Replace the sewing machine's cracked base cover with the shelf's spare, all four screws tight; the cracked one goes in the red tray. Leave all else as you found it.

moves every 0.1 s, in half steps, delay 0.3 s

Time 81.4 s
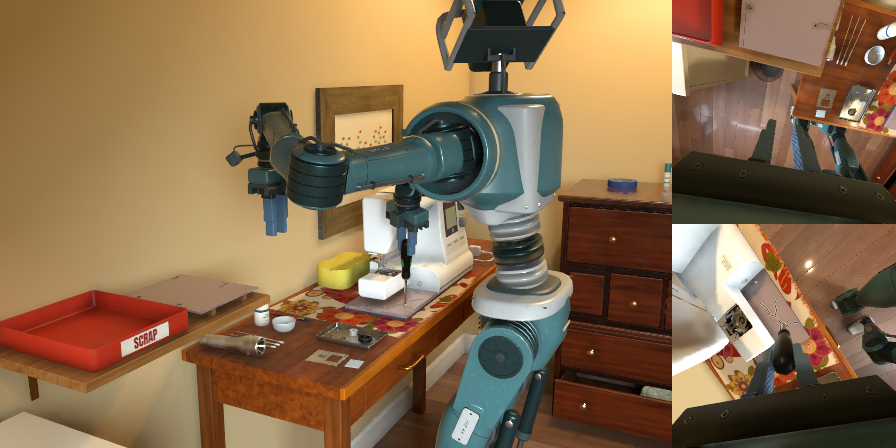C512 R541609679502596526576516437025e571531729 L468572575500600500549500587023e490534505

R500504502497392472500
R500504502497392472500
R498504500497392470500e487472491
R498504500497392470500
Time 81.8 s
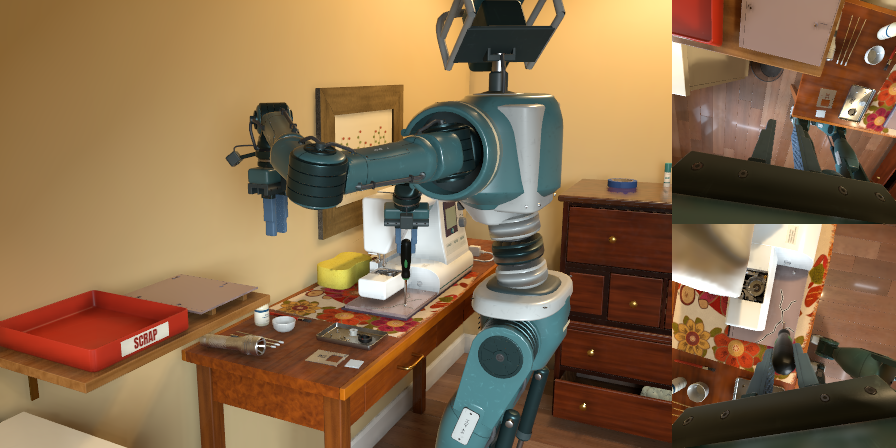C512 R541609680502596526599495511025e569527728 L468572575500600500549500587023e490534505

R498504500497392470500
R500504500497392472500
R500504500497392472500
R500504500497392470500e487476487
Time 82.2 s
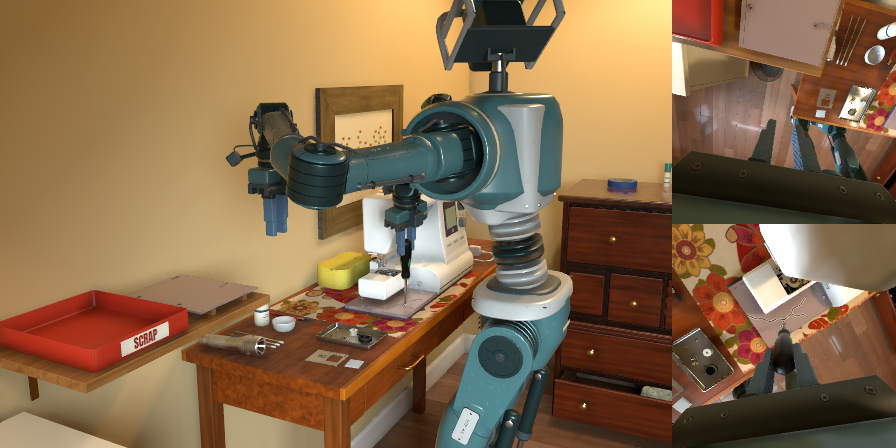C512 R541609679502597526559478578025e567521726 L468572575500600500549500587023e490534505

R498504500497392470500
R500504500497392470500
R500504500497392472500
R500504502498398474500
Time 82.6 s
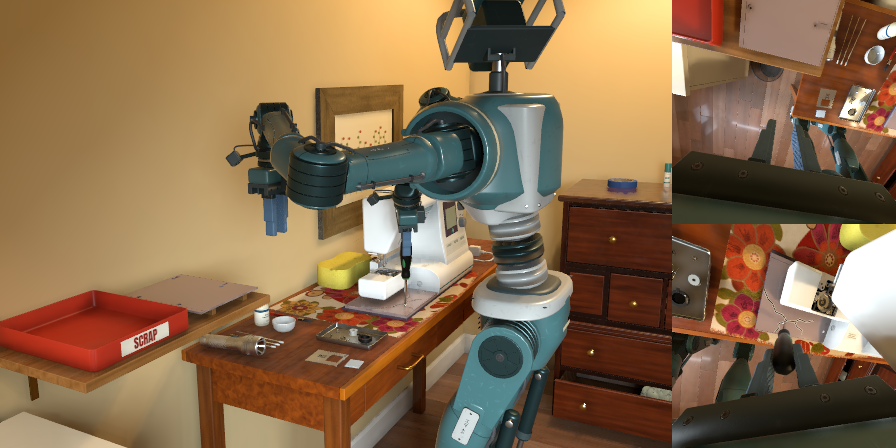C512 R540609679502597526480475595025e564516724 L468572575500600500549500587023e490534505

R500500500499436484500
R500496500500484496500
R500496502501538512500e504498502
R500498502502582524500
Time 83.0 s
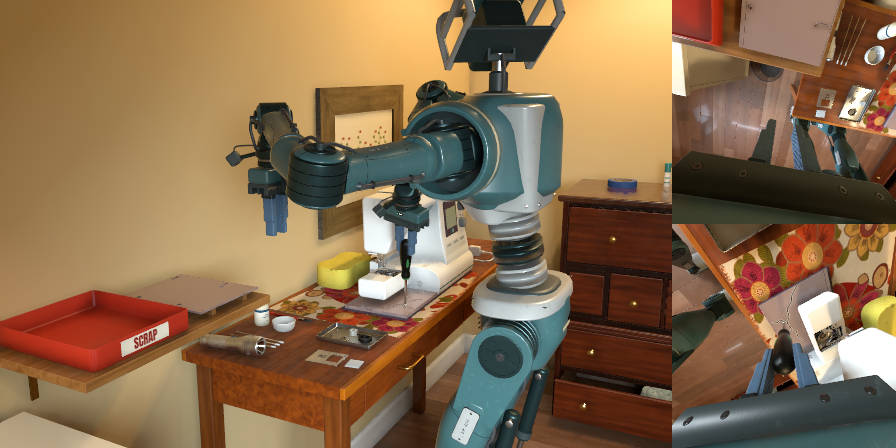C512 R541609679502597526421486560025e563514722 L468572575500600500549500587023e490534505

R498498500503602528500
R498500500501606528500
R500500502501606530500
R500500502503606530500e507518507
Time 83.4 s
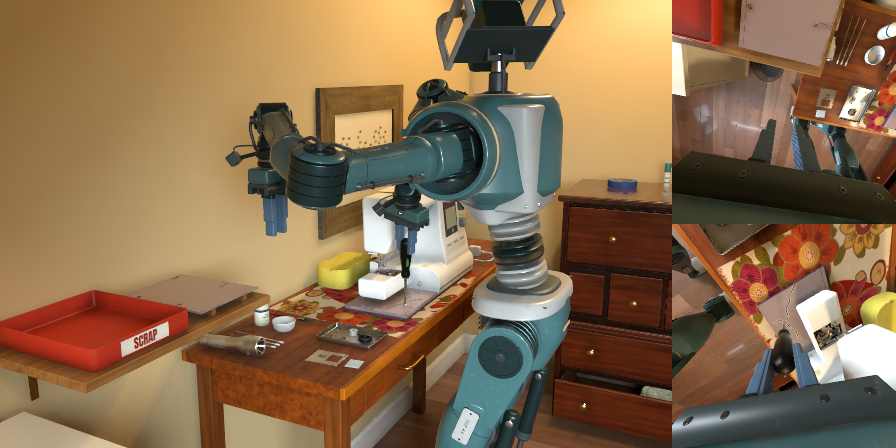C512 R541608679501597526437481575025e564514723 L468572575500600500549500587023e490534505

R500500500503606528500
R500500500501606528500
R502500502501606530500
R502498500503606530500e507518505
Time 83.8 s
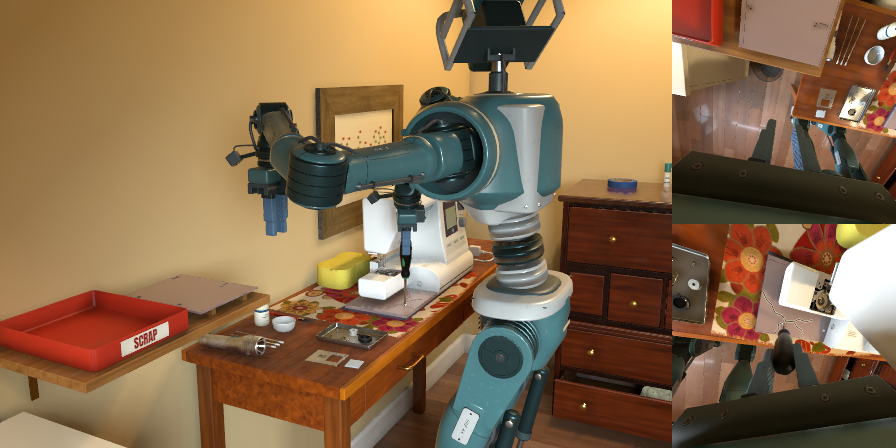C512 R540608680501596526525474593025e566520725 L468572575500600500549500587023e490534505

R500498500503606528500
R500500500501606528500
R502502500501606530500e511520507
R502500500503606530500
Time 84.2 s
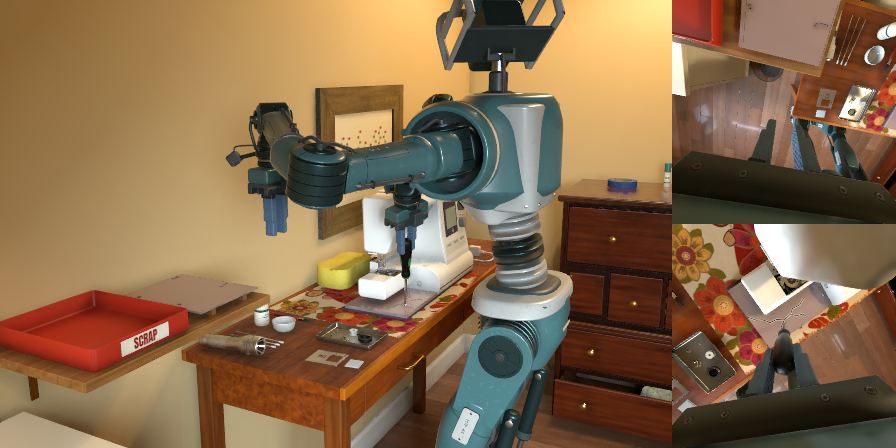C512 R541608680501597526588487545025e568524727 L468572575500600500549500587023e490534505

R502500500503606528500
R500500498503606528500
R500500498503606530500e507520505
R502500500503606530500
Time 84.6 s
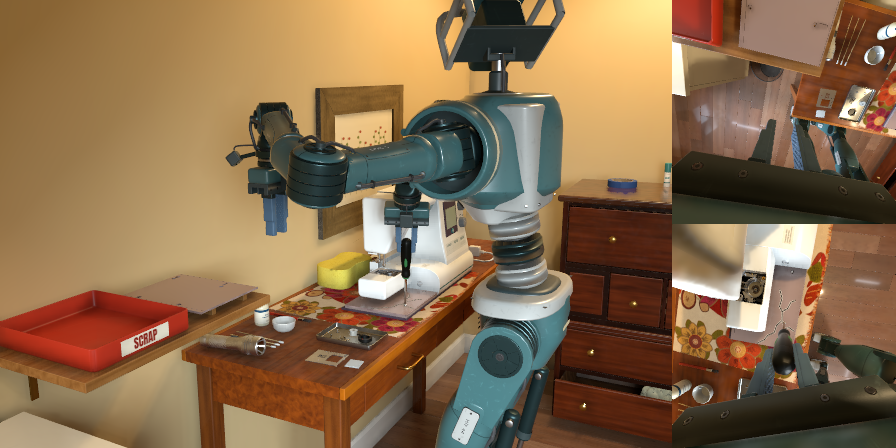C512 R541608680501597526594507468025e571529729 L468572575500600500549500587023e490534505

R502500498501606530500
R500500498503606528500e504520502
R500500498503606528500
R500500498503606528500
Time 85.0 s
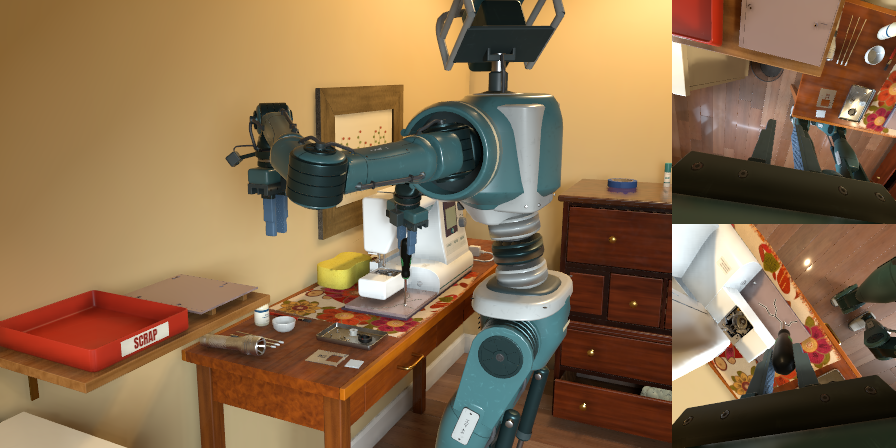C512 R541608679501597526539523411025e573534729 L468572575500600500549500587023e490534505

R500500500503606530500e508522503
R500500500503606530500
R500500498501606528500e508520501
R498500498501606528500
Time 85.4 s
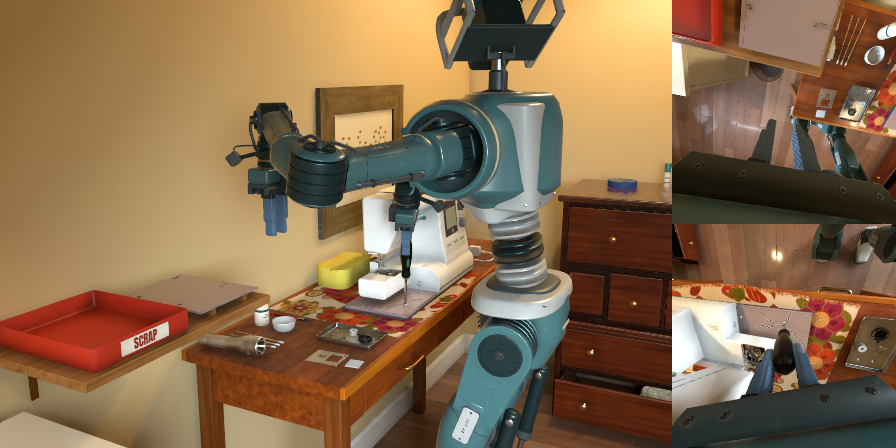C512 R541608679502597526459524412025e574539730 L468572575500600500549500587023e490534505

R498500500503606528500
R500502500502598526500e506520499
R500504500502562518500
R500506502
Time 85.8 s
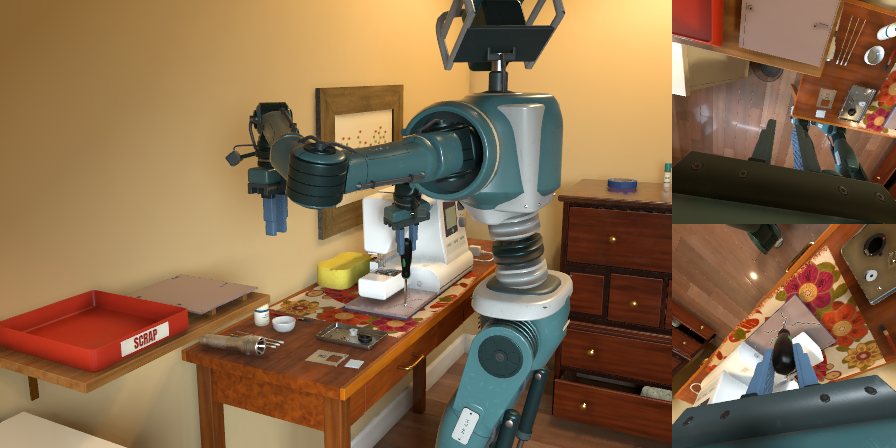C512 R541608679502597526409512461025e575543730 L468572575500600500549500587023e490534505

hold
R500504500500500500500
hold
hold
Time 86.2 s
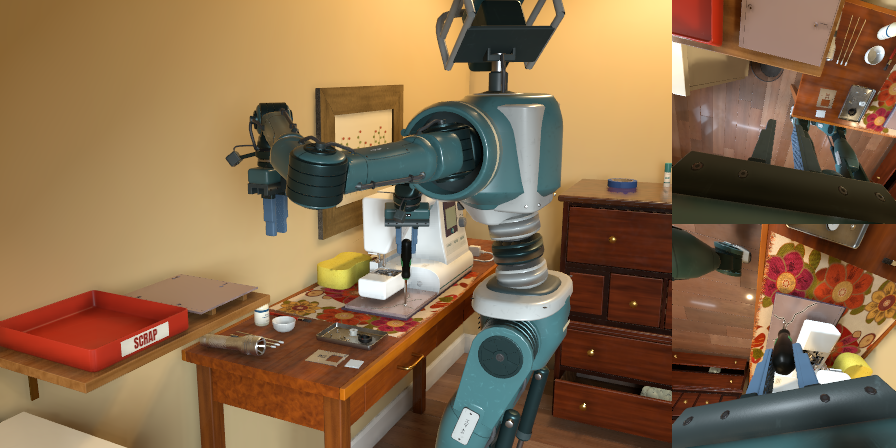C512 R541609679501597526400499507025e576546730 L468572575500600500549500587023e490534505

R500504500499454488500
R500504500498410476500
R500504502497394470500e494476503
R500504502497392470500
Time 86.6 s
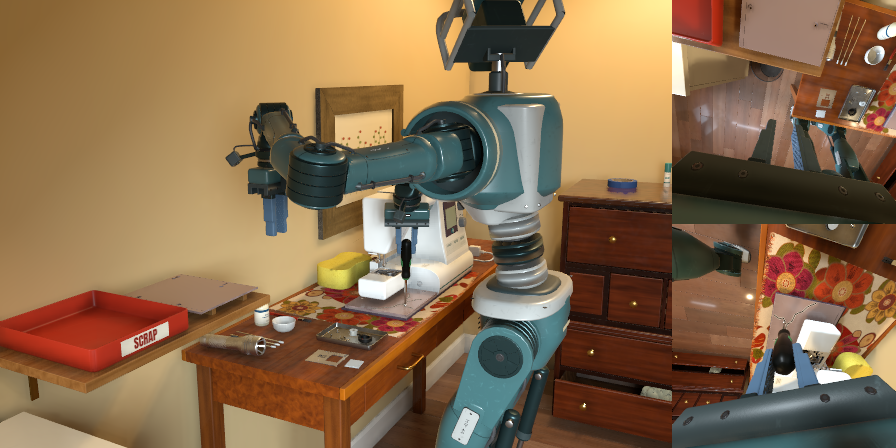C512 R541609679501596526400500504025e575545729 L468572575500600500549500587023e490534505

R502504502497392470500
R502504502497392472500e494474501
R500504502497392470500
R500504502497392470500
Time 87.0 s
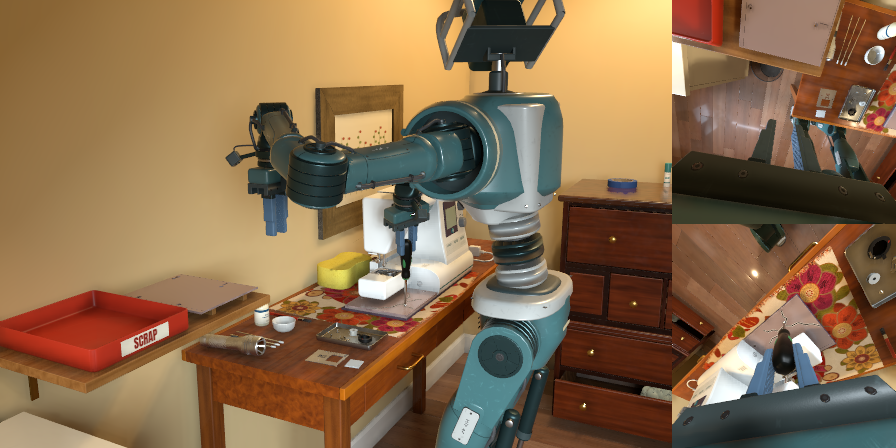C512 R541609679502596526422518441025e574542730 L468572575500600500549500587023e490534505

R500504502497392470500e494474501
R500504502497390470500
R500504502497390470500
R498504502497392470500
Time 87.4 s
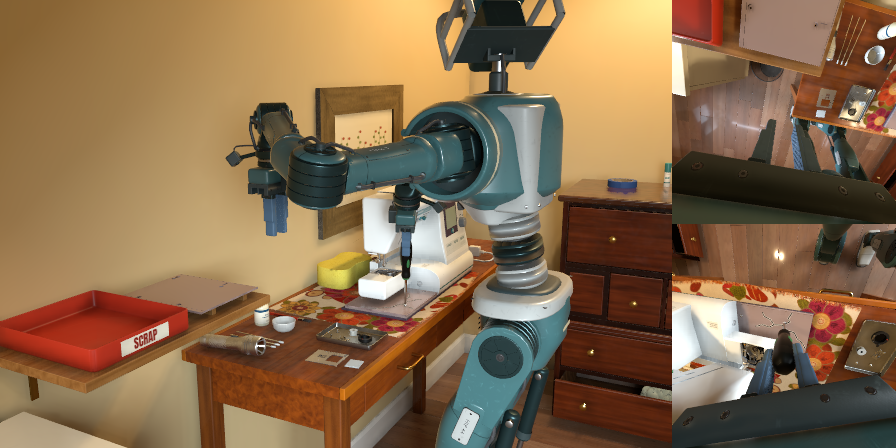C512 R541609679502596526503526404025e572535729 L468572575500600500549500587023e490534505

R498504502497392470500e492474497
R498504502497392470500
R500504502497392472500
R500504502497392472500
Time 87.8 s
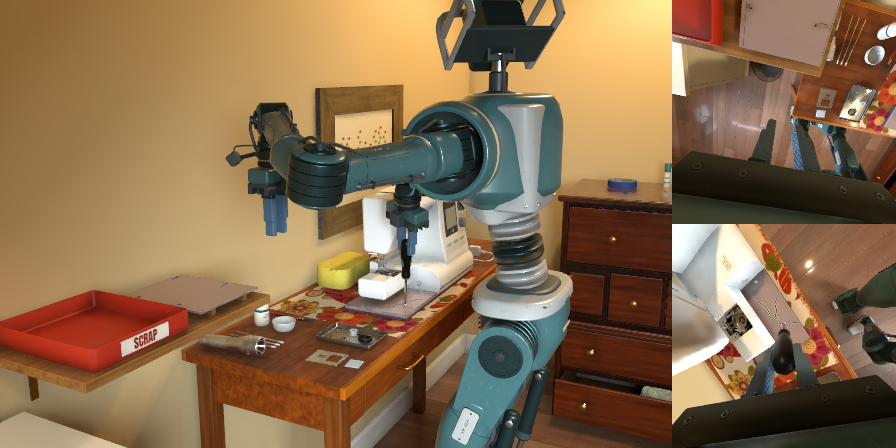C512 R541609679502596527576516437025e570530728 L468572575500600500549500587023e490534505

R498504502497392470500e491474495
R498504502497392470500
R498504502497392470500
R498504500497392470500
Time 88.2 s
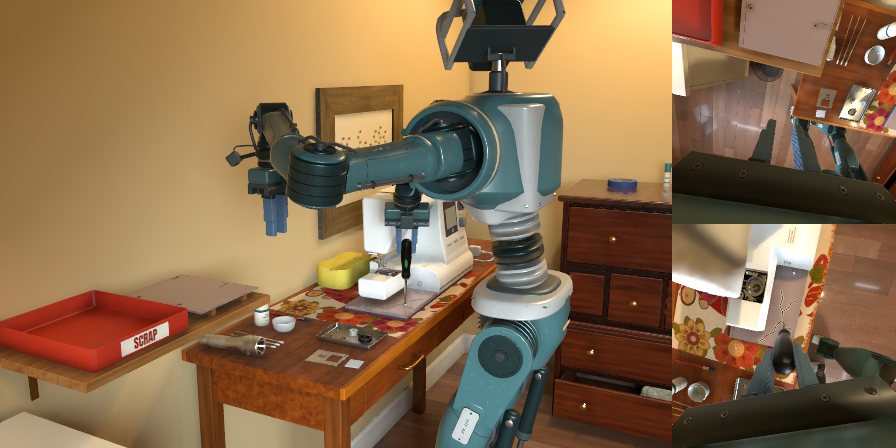C512 R541608679501596526599496511025e568525727 L468572575500600500549500587023e490534505

R498504500497392470500e487476489
R500504500497392472500
R500504500497392472500
R500504500497390472500
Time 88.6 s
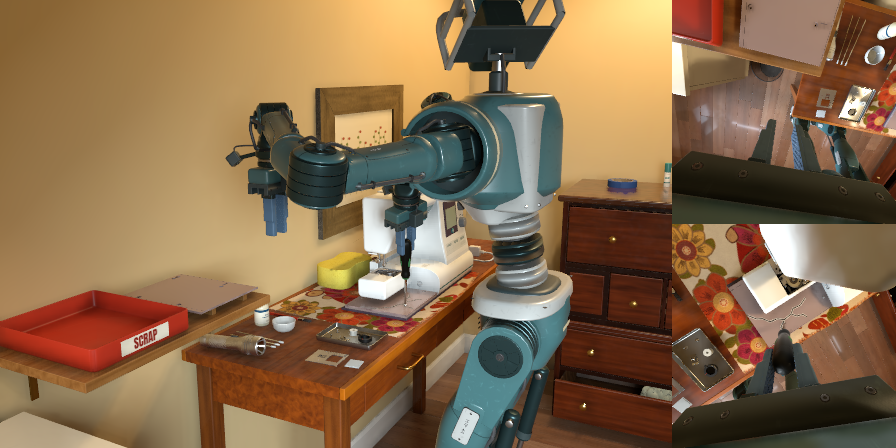C512 R540608679502597526567479572025e567521726 L468572575500600500549500587023e490534505

R500504500497392470500e498500498
R500504500497392472500
R500504502497392472500
R500504502498398474500
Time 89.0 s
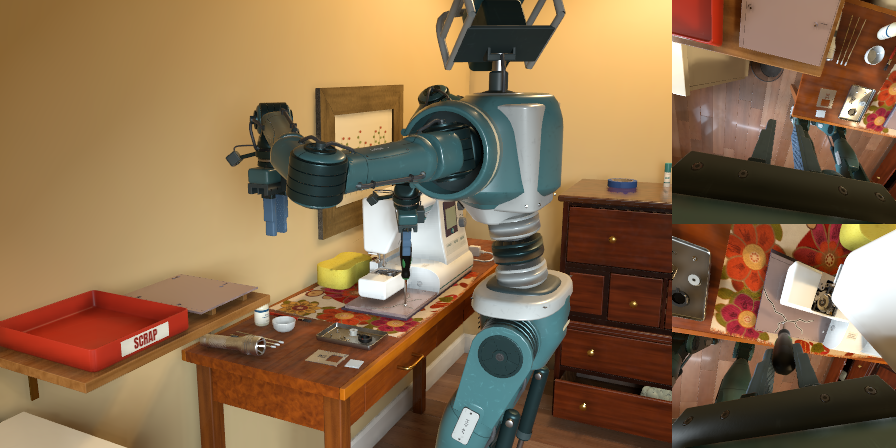C512 R541609679502597526479475595025e565517724 L468572575500600500549500587023e490534505

R500500500499436484500
R500496500500484496500
R498496502501540512500
R498498500502584524500
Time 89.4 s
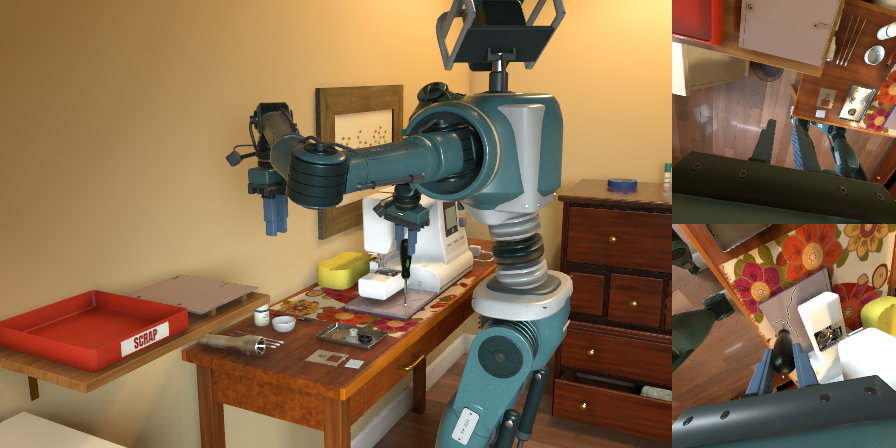C512 R541608679502597526418487555025e564514723 L468572575500600500549500587023e490534505

R500500500503602528500
R500500502501604528500e509518507
R500500502501606528500
R500498500501606528500
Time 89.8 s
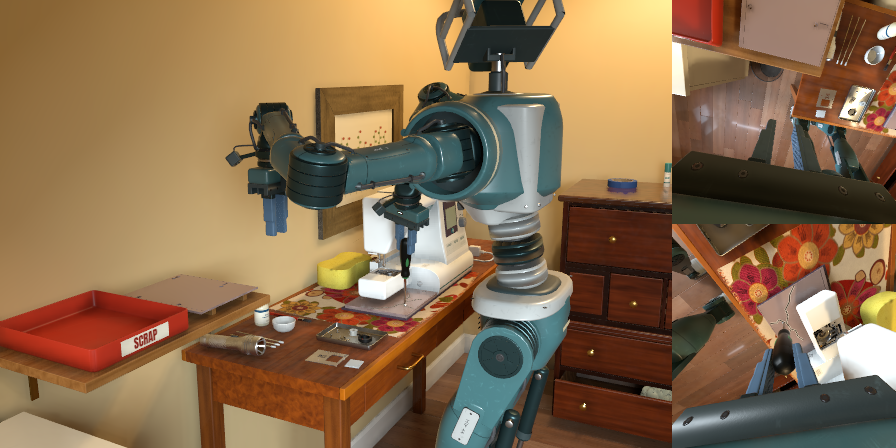C512 R540608679501597526446479581025e565517724 L468572575500600500549500587023e490534505

R500500500503606528500
R500500500503606530500
R500500502503606530500e509518507
R502500502501606530500
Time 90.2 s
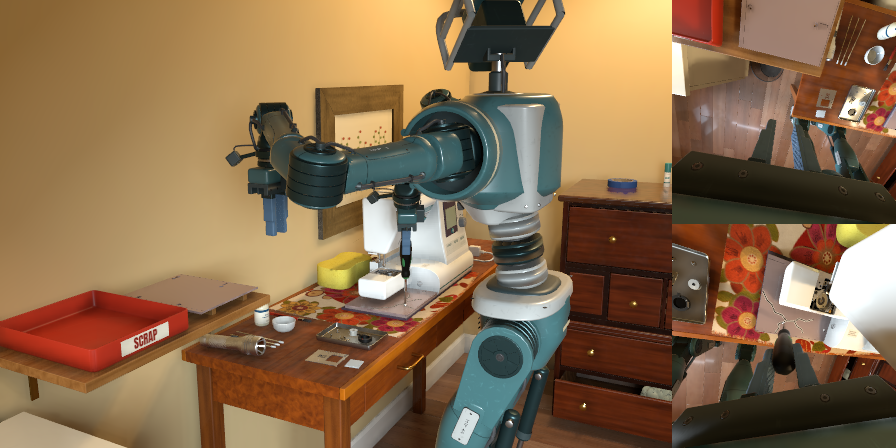C512 R540608679502597526525475594025e567522726 L468572575500600500549500587023e490534505

R502500500501606528500
R502500500501606528500
R500500500503606528500e504520502
R500500500503606530500
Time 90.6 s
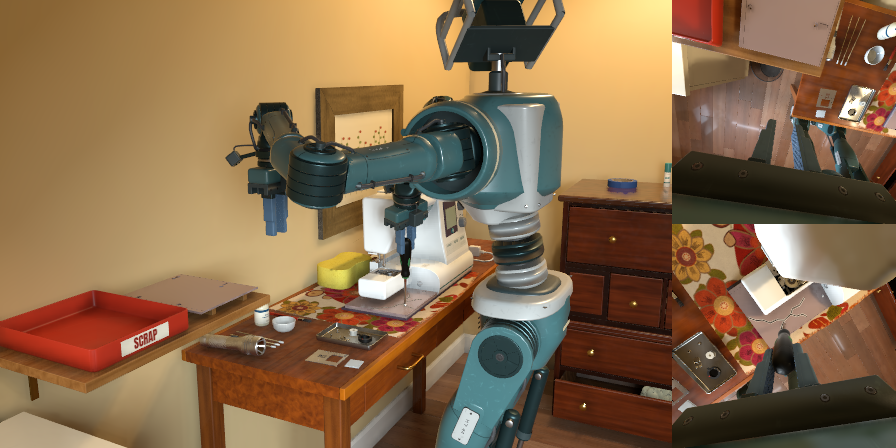C512 R541608680501597526588487545025e570527728 L468572575500600500549500587023e490534505

R502498500503606530500
R502500498503606530500e506516503
R502500498503606528500
R500500498501604528500
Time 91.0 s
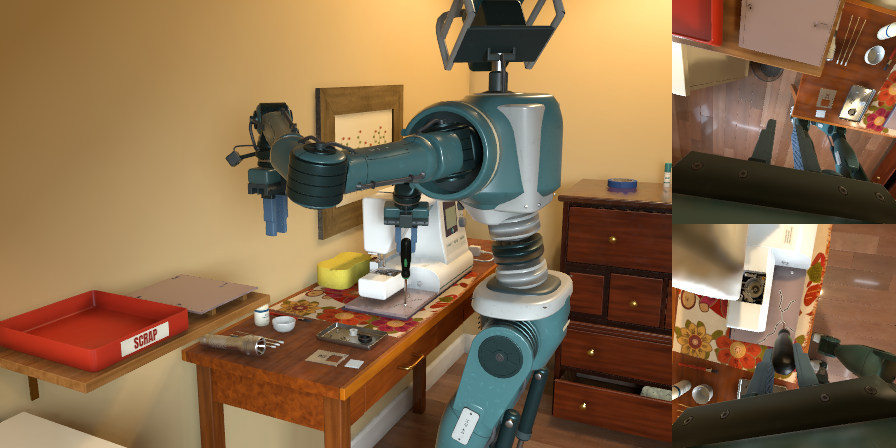C512 R541608680501597526594507467025e572531729 L468572575500600500549500587023e490534505

R500500498501606530500e504512500
R502500500503606530500
R500500498503606528500
R500500498503606528500e504522502
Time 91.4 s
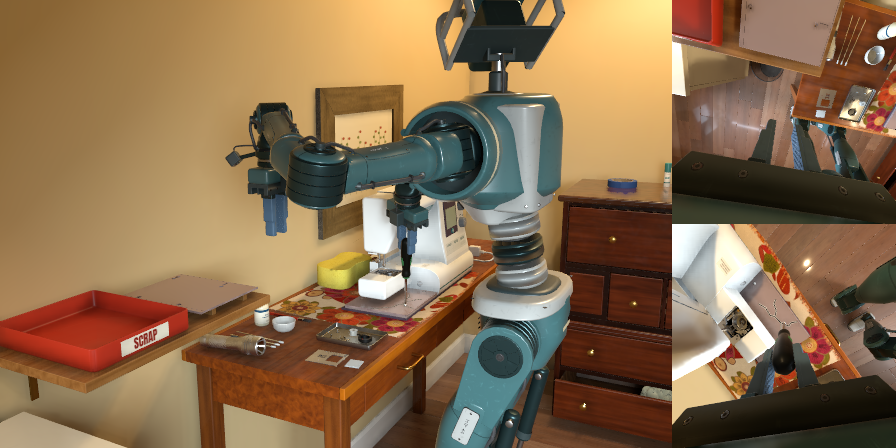C512 R541608679501597526549522416025e573535730 L468572575500600500549500587023e490534505

R500500500503606528500
R500500498501606530500
R500500498503606530500e506520501
R500500498503606528500
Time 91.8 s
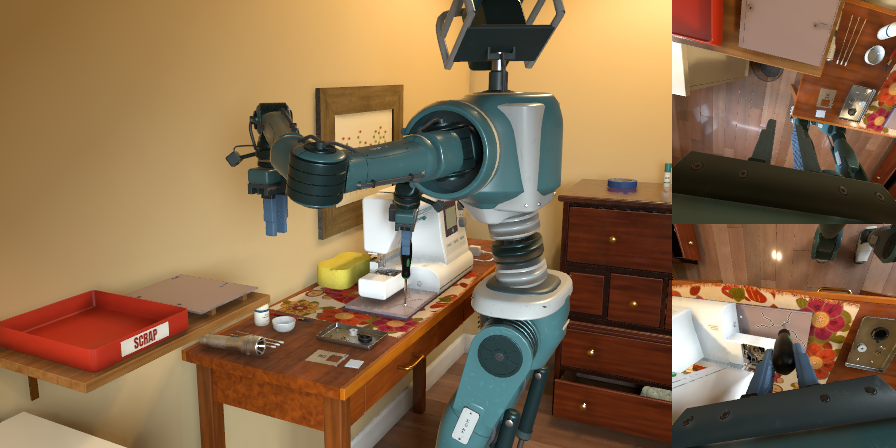C512 R541608679501596526459524412025e574539730 L468572575500600500549500587023e490534505

R498500498503606528500
R498502500500598526500e508520499
R500504502502562518500
R500508502
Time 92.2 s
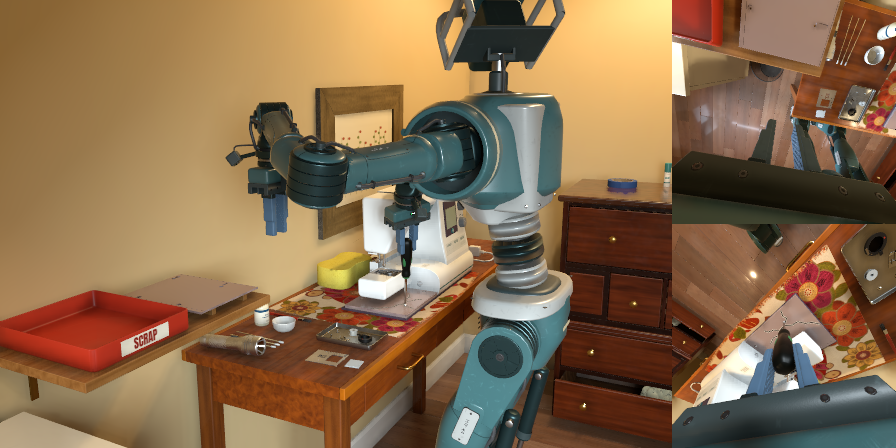C512 R541608679501597526405510470025e575545730 L468572575500600500549500587023e490534505

hold
R500506504500500500500
R500506504
hold
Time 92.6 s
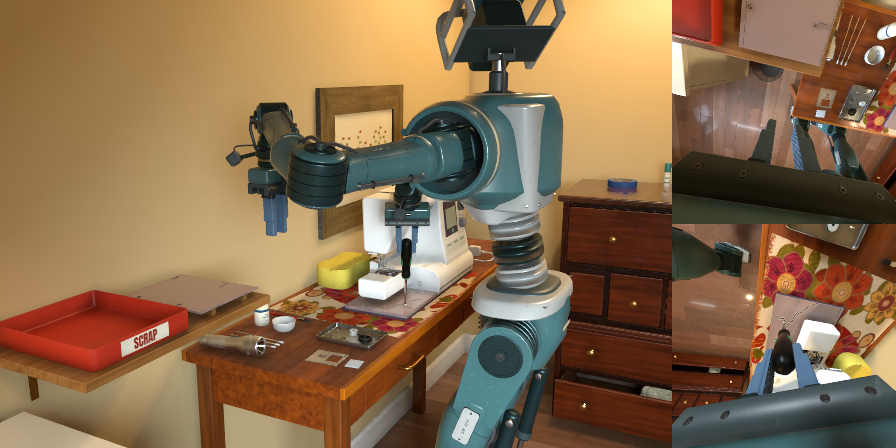C512 R541608679501596526400499507025e576546729 L468572575500600500549500587023e490534505

R500506502
R500502500
R500496498
hold
